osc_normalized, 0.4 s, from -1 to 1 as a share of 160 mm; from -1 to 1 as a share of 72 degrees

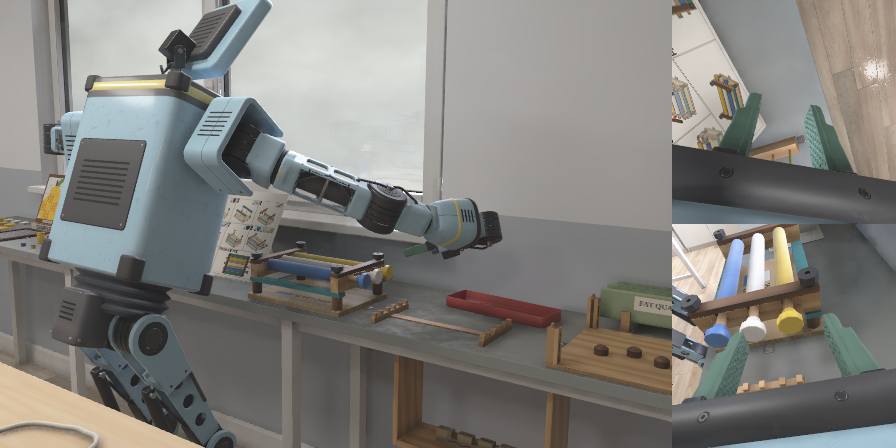R 498 -438 925, -3 93 -37, 100 3 0, 70. L 334 360 978, 1 1 -100, -83 56 0, 42. Base. Camera -1028 -1316 1274, 79 59 -16, 60 -80 1

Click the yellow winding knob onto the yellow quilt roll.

[0.002, -0.031, 0.048, 0.000, 0.000, 0.000, -0.27, 0.000, 0.000, 0.000, 0.000, 0.000, 0.000, 0.24, 0.000, 0.000, 0.000]
